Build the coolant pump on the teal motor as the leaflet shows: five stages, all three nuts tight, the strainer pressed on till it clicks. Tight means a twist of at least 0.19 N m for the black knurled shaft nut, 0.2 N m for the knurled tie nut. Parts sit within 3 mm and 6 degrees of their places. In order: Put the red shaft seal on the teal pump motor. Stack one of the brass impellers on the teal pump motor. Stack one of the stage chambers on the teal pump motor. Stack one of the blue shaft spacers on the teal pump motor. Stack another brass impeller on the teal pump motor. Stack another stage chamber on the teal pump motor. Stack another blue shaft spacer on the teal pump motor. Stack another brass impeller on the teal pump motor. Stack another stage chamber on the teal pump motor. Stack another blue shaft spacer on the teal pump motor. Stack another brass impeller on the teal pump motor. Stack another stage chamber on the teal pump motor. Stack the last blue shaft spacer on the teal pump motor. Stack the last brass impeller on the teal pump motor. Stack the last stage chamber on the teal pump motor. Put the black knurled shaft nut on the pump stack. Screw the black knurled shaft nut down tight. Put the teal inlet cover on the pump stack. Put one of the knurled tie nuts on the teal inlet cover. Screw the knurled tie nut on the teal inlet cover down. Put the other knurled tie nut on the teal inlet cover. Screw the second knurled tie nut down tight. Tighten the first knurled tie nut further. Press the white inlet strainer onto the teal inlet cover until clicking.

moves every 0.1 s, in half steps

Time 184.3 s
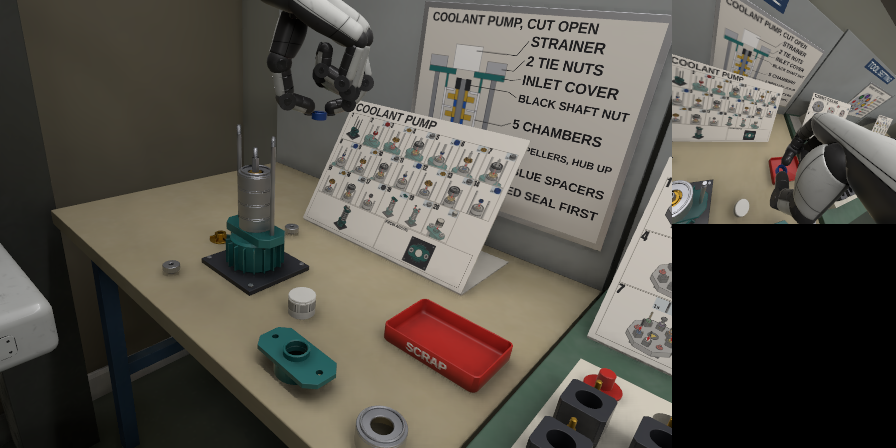C525 R498533416500600508598499521005t524547655i525582657m509564589r486561580l468559572e367460374

R473472532501462502500
R475482533501460502500
R475492533503462503500
R475500533503462503500
R473506532501462502500
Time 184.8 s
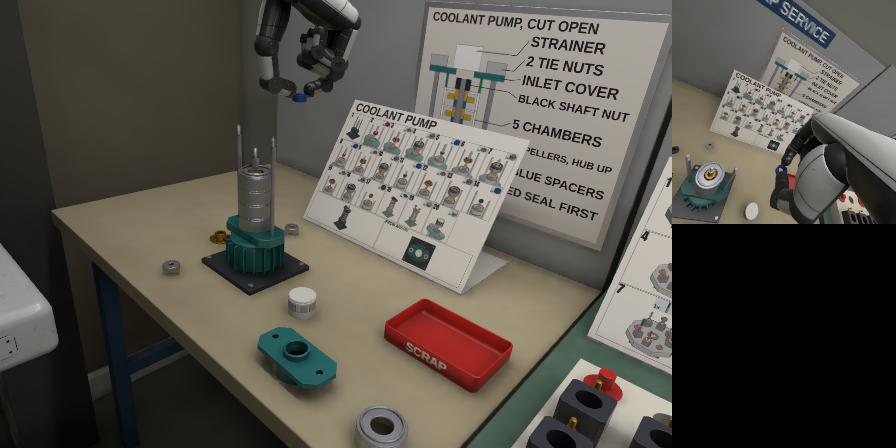C525 R490530425497600506584499555005t524547655i525582657m509564589r486561580l468559572e367460374

R473514532501462502500
R473518532501462502500
R473522532503462503500
R472526534503462503500
R473530532501462502500
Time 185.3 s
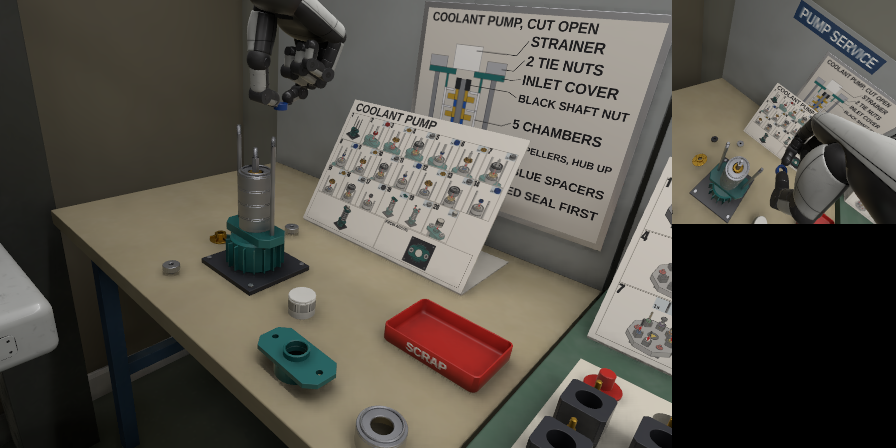C525 R483536434494600504559500581005t524547655i525582657m509564589r486561580l468559572e372460375

R475530533501462502500
R473530532501462502500
R473530532501462502500
R473530532501462502500
R475530533501462502500
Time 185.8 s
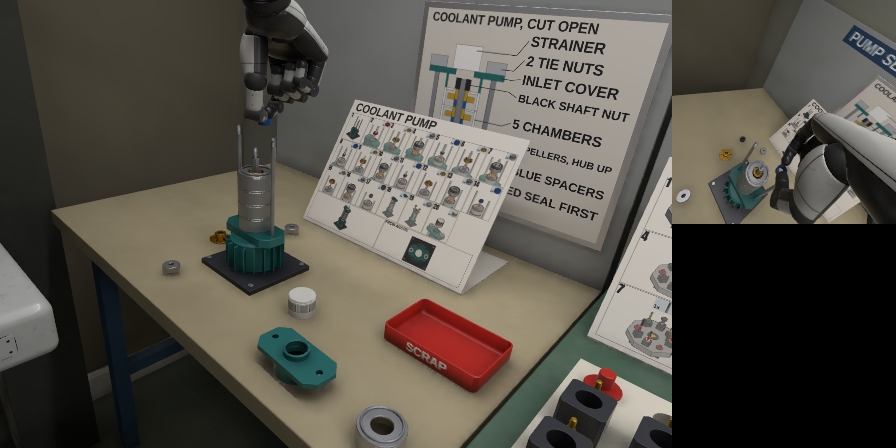C525 R476544443493600502526500597005t524547655i525582657m509564589r486561580l468559572e379460378

R476528527501466502500
R482528520501472502500
R488528513501480502500
R491534510
R495530505
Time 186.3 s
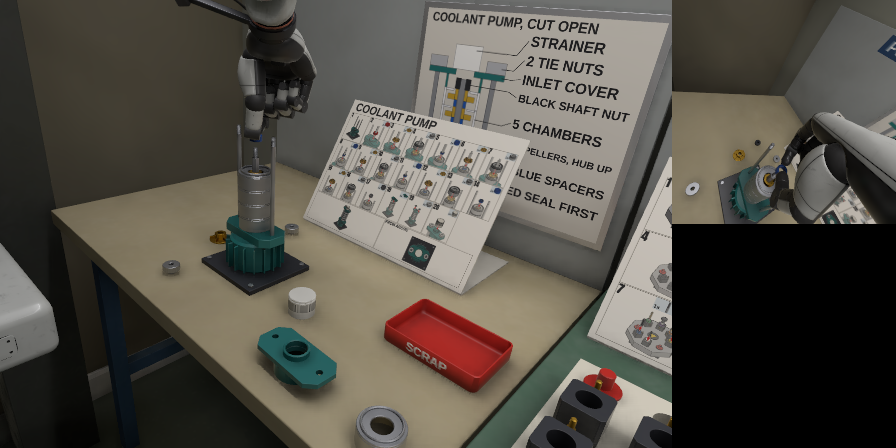C525 R472553447492600500507500600005t524547655i525582657m509564589r486561580l468559572e386460380

Rt501506497i501494497
Rt501505498i501495498
R499498498t501503498i501497498m500499501r500500501l501500501
Rm500499503r500499502l501499502
Rm500499504r500499503l501499503
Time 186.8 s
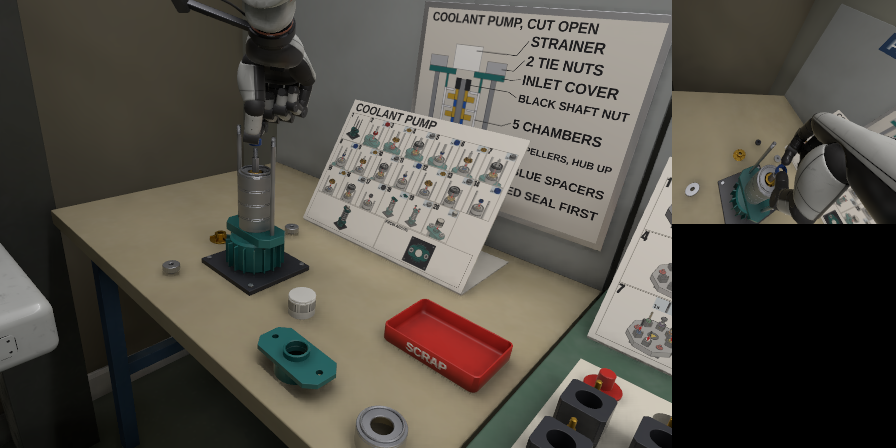C525 R472553447492600501507500600004t525547655i526582657m509563591r486560581l469558574e387460380

R498500499t500504499r500499503
R498506501
R499512502m500499502l501500501
R500518500
R500522500
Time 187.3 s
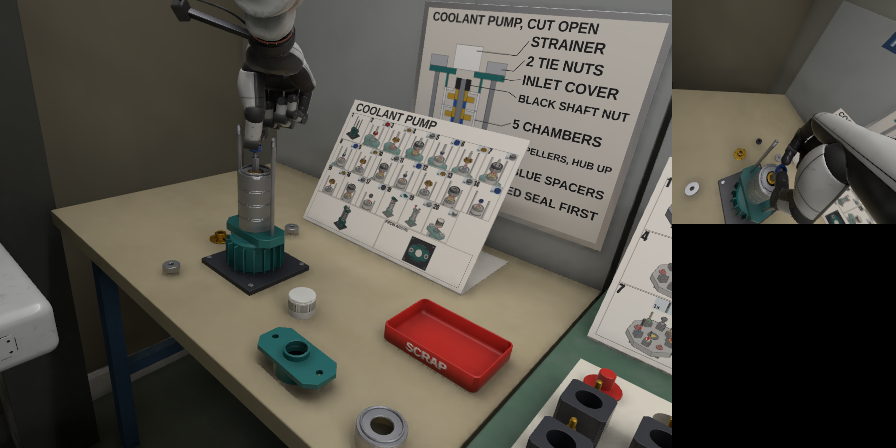C525 R472557448492600501507500600004t525547655i526582657m509562595r486559584l469558576e388461381

R500524500
R498524499
R499524498
R498524499501500498500
R500520500
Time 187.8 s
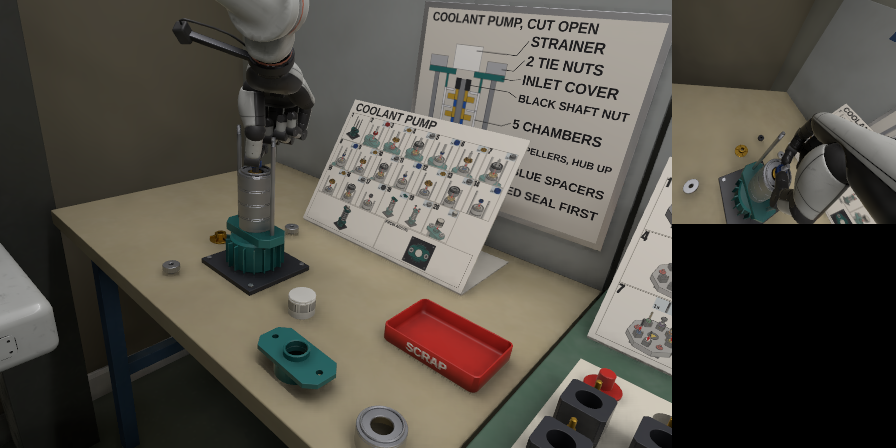C525 R472564448492600501507500600004t525547655i526582657m509562595r486559584l469558576e390461382

R498514499
hold
hold
hold
Rt500502499i500498499
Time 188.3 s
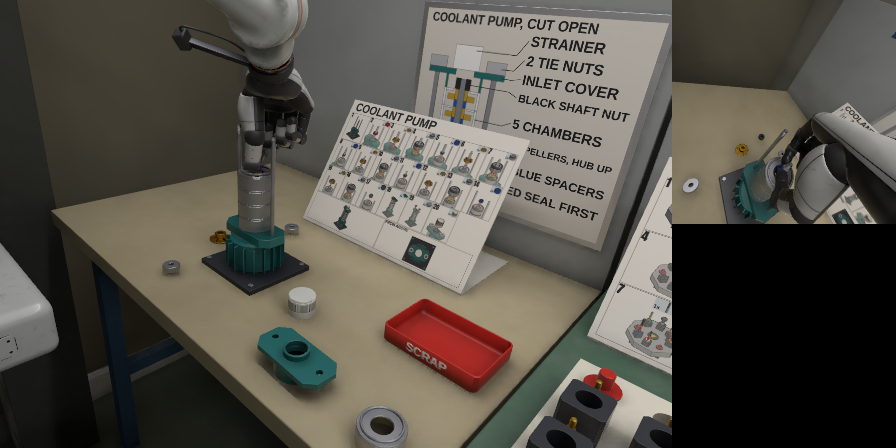C525 R472565448492600501507500600004t525547655i526582657m509562595r486559584l469558576e390461382

Rt500500499i500499500
Rt500499500i500501500
Rt500498500i500502500
Rt500497500i500503500
Rt500494500i499508500m500500504r500499503l500499502
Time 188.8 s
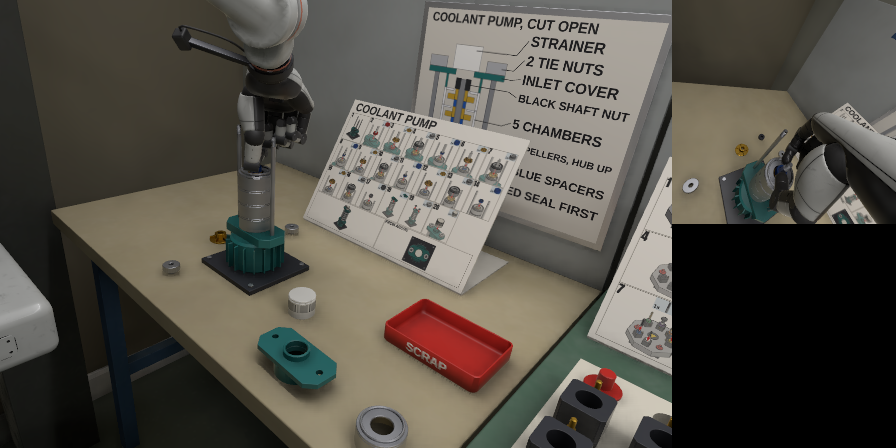C525 R472565448492600501507500600008t524544655i526585657m509562595r486559584l469558576e390461382

Rt500496500i499508500m500500507r500500504
Rt500498500i499505500m500500507r500501505l500499502
Rm500500505r500501504l500500502
Rm499500503r500500503l500500502
R501490498m499500502r500499502l501500502
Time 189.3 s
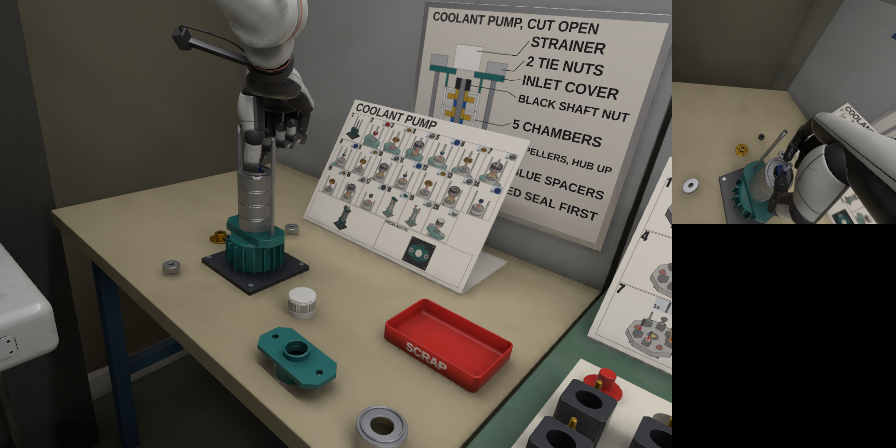C525 R472565448492600501507500600014t524541655i525591657m509562604r486559591l469557580e390461382

R501476498r500499502l501500502
R500452500m500500501l501500502
R498428501r500499502l500500502
R498422508498502499500l500500502
R498440516497508497500r500499501l500499502
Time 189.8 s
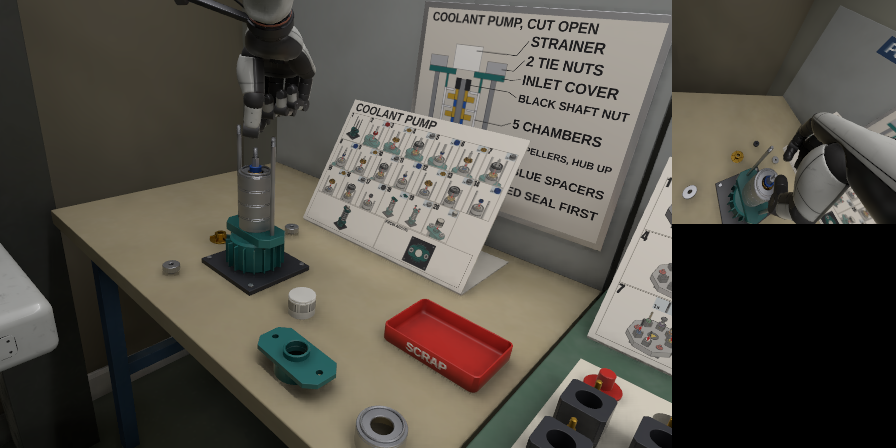C525 R472549449493600500509500600014t524541655i525591657m509562605r486558593l469557583e386460380

R499462527495516495500
R499472535492524492500l501499501
R499474541489530489500
R500478548489532487500
R499478549491532485500
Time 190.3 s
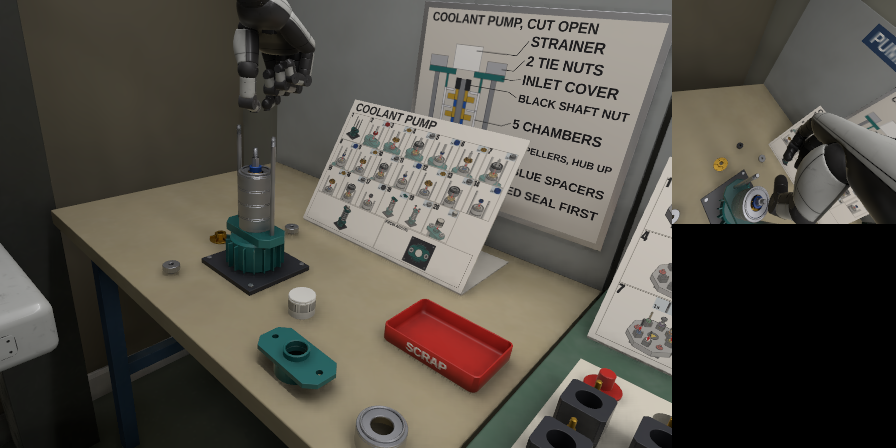C525 R472543459500600492534508594014t524541655i525591657m509562605r486557594l470555584e379460379

R497482549492532483500
R496486547492532483500
R493492544491532485500
R490504539490532485500
R483518533490530485500
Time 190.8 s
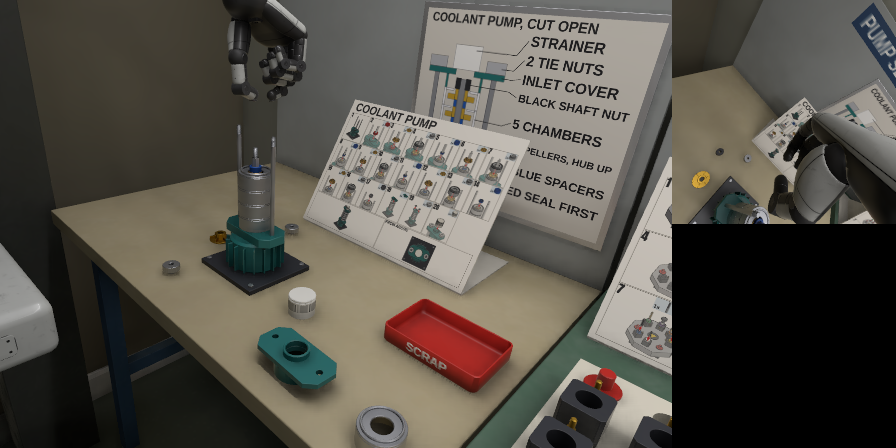C525 R471541470508598481562510578014t524541655i525591657m509562605r486557594l470555584e378460380

R475538524490530485500
R467562514490532485500
R461578506489530487500
R454590500489530487500
R453596496489530487500
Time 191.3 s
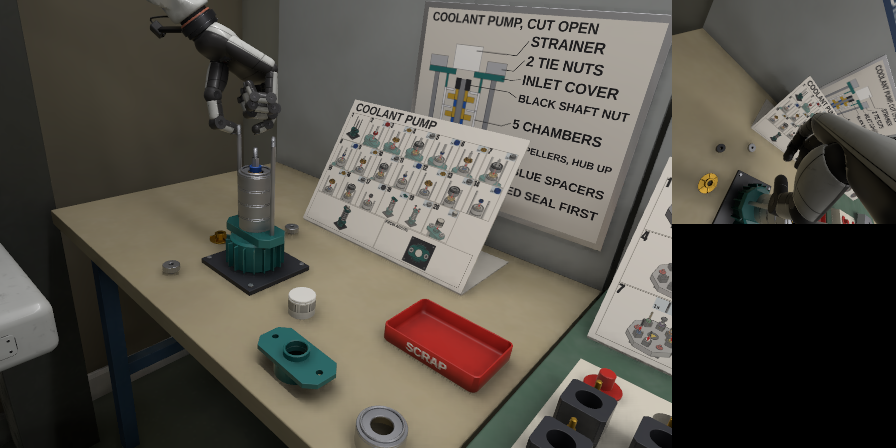C525 R462560473513594469584507555014t524541655i525591657m509562605r486557594l470555584e380460385

R453598496489530487500
R453598496491530487500
R453596496491530487500
R460590496490528489500
R470578496492522492500
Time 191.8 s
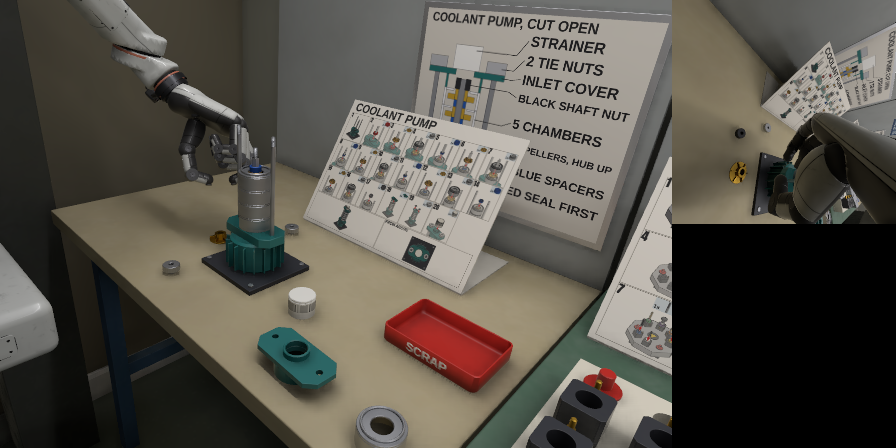C525 R450586472513590457596500529014t524541655i525591657m509562605r486557594l470555584e384464403

R480572497493514496500
R488576497496506499500
R495570497
R497552497
R499530498502500501500
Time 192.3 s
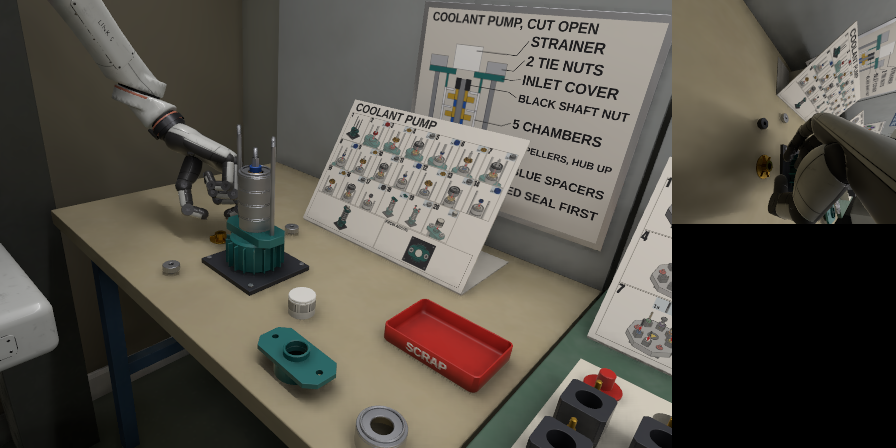C525 R448603471512588454597499525014t524541655i525591657m509562605r486557594l470555584e387471418

hold
R501500498
hold
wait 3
R501496496
hold
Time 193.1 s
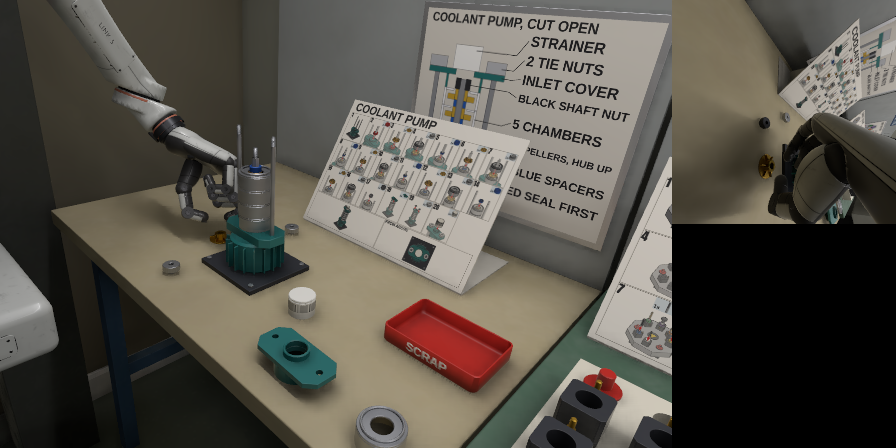C525 R448603471512588455597499524014t524541655i525591657m509562605r486557594l470555584e388471418

hold
hold
R504506501
R508514502
R510522501
R508526500
